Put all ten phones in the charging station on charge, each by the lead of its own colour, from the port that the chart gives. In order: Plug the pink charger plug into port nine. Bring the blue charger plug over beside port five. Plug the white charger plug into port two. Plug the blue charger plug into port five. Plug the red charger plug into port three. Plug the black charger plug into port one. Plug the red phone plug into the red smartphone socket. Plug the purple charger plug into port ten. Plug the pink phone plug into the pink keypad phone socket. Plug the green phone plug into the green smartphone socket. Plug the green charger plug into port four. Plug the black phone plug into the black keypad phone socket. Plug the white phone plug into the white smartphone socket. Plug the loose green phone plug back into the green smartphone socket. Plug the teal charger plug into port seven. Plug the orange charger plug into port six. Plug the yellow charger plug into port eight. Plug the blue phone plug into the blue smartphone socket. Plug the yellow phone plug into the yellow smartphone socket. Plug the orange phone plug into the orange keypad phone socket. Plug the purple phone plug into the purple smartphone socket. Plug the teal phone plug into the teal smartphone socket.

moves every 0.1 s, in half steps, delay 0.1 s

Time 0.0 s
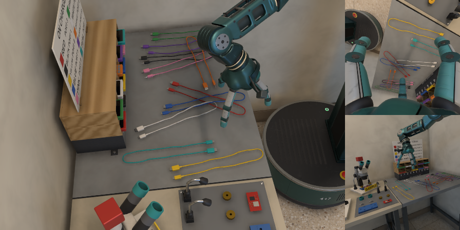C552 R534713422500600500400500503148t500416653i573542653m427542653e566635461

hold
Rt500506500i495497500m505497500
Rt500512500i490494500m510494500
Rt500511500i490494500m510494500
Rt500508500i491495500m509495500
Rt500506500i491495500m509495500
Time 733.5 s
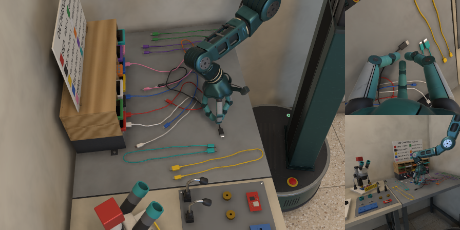C552 R522758442505594467421484442012t500485652i512507652m488507652e554680490

hold
hold
hold
hold
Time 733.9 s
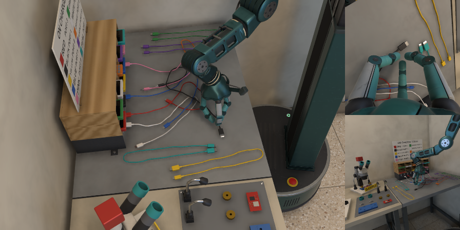C552 R522758442505594467420484442012t500485652i512507652m488507652e554680490

Ri505503499
hold
hold
Ri506503500
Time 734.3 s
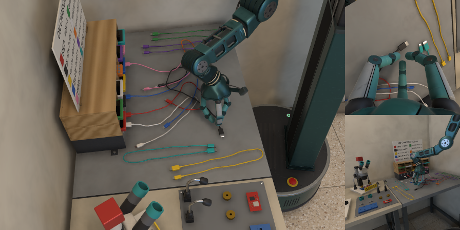C552 R522758442505594468420484442015t500485652i516509651m488507652e554680490

Ri507504501
Ri507504501
Ri507504501
hold
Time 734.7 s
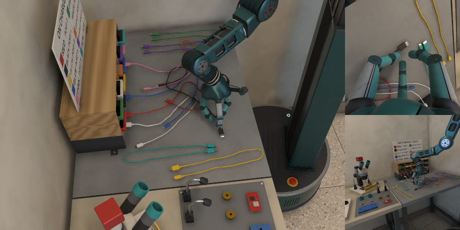C552 R522758442505594467420484442020t500485652i523513652m488507652e554680490

hold
hold
Rm498501500
hold
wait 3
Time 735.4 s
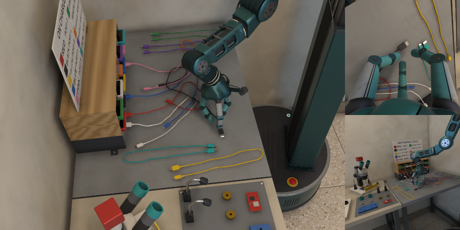C552 R522758442505594467420484442025t500485652i527516653m486508652e554680490

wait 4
R507510498509498505500
R512518493519496507500
R515522490524496509500
R513522491524498509500
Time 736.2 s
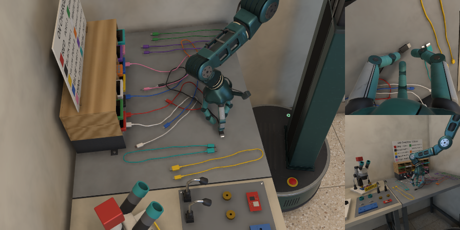C552 R524761441501598478422487438025t500485652i527516653m486508652e554679486

R508524492523498507500
R504522495522500504500
R501516498514500502500
R500510500
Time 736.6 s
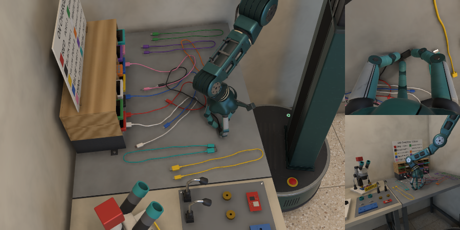C552 R525766440497600493423493436025t500485652i527516652m486508652e550674477

R499506502
R501508504
Ri500500501
hold
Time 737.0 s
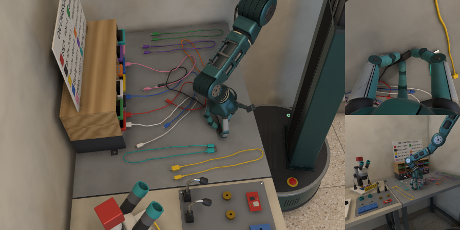C552 R525766440497600492423493436025t500485652i527516652m486508652e550674476

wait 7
R501508504
hold
hold
Rt500507500m505497500
hold
Rt500505500m505497500
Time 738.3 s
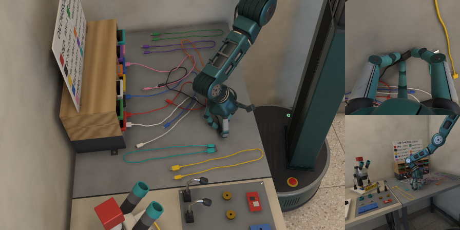C552 R525766440498600492423493436021t500488653i527515652m488507653e550674476

Rt500505499m504498500
Rt500507498m505497500
Rt500509497
Rt500510496m507496498
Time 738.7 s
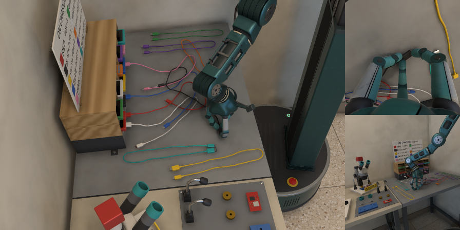C552 R525766440498600492423493436018t500491654i527516652m491505654e550674476

Rt500510495m508495496
Rt500511493m509495495
hold
hold
hold
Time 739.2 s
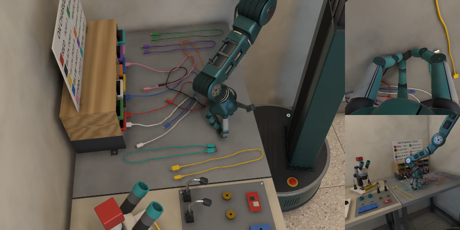C552 R525766440498600492423493436017t500492653i528516652m491505654e550674477

R499500502500500500500
R501492502496500499500
R499480504487500496500t500500501m502499498
R499472504480500496500
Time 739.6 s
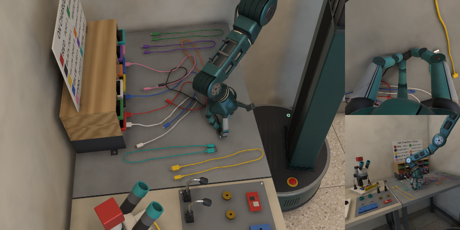C552 R525765440498599489423492436017t500492652i527516653m491505654e552677481

R501480504486500498500m503498497
Rt500501499m506497496
Rt500503497m508496495
Rt500504496m509495495
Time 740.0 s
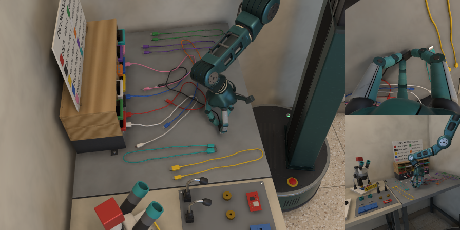C552 R525761441500598481423488437018t500490653i527516653m491505653e554679485

hold
hold
hold
hold
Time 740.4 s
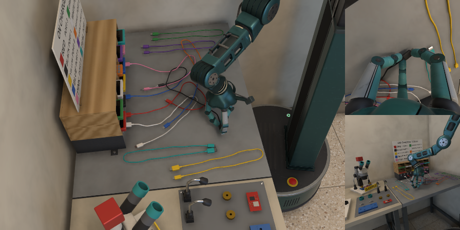C552 R525761441500598481423488437017t500490652i527516653m492505652e554679485

hold
hold
hold
Rt500502501i494496500m501500501
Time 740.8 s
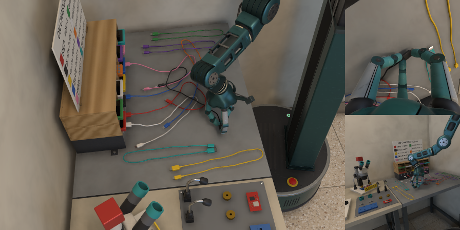C552 R525761441500598481423488437017t500490652i527516653m492505652e554679485

Rt500505500i495497501m501499501
Rt500507499m503498500
Rt500508499i495497501m505497499
Rt500508497m507496497
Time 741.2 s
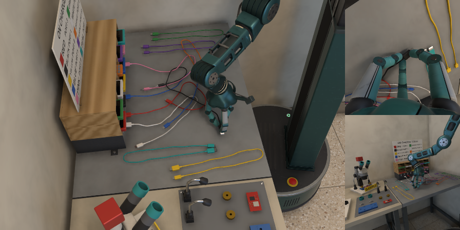C552 R525761441500598481423488437014t500491654i523513655m491505654e554679485

Rt500509495i495497501m508495495
Rt500506495m507496496
hold
hold
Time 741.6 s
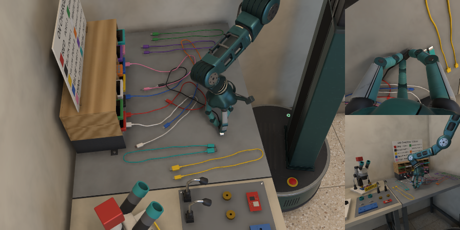C552 R525761441500598481423488437012t500492653i522513656m491505654e554679485

hold
R496480501495502505500
R489462501488506513500
R477456502478514525500
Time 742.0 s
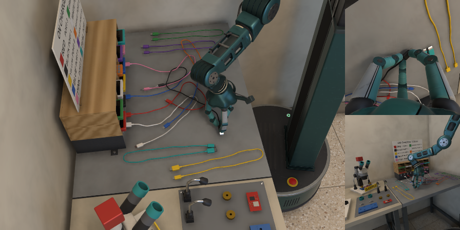C552 R524757440495597477423482439012t500492653i522512657m491505654e557681488

R460458503469524535500
R445462503467534536500
R436464499467542536500
R430468497468546533500
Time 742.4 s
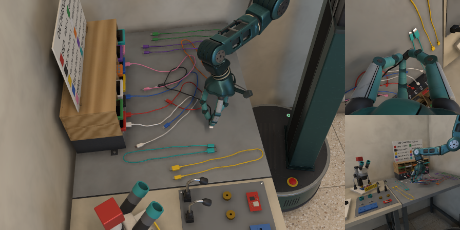C552 R514750440469587463420455461012t500492653i521512657m491505654e567685500

R430472497467548528500
R430474497466550526500
R430474497466550524500
R430472497465550519500
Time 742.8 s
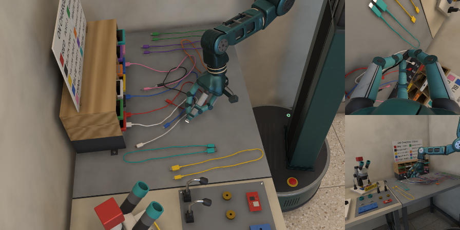C552 R498743439438568461425434503012t500492653i521512657m491505654e571686504

R430472497462550516500
R426472496460550516500
R423472493459550513500
R419470494459548511500
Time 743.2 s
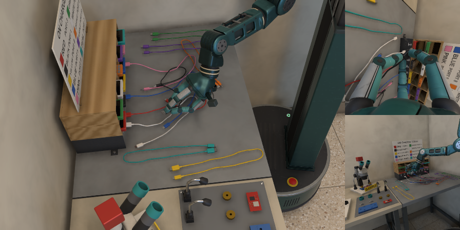C552 R482736439419550471442433546012t500492653i521512657m491505654e570685503

R414468495458546509500
R415472493462540508500
R421476492469532506500
R433484494481522503500
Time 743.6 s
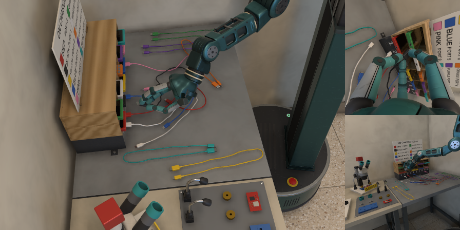C552 R464730438409539486466448578012t500492653i522512657m491505654e561683497

R449492496489512501500
R474496497
R492498498
R500500500
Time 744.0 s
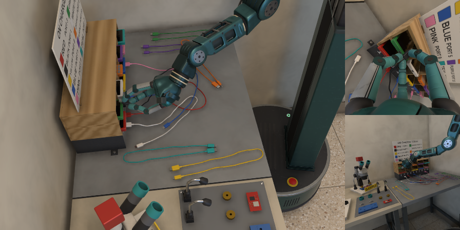C552 R455728437408537491473454584012t500492653i522512657m491505654e556682494

hold
hold
R500498500
Re504512501
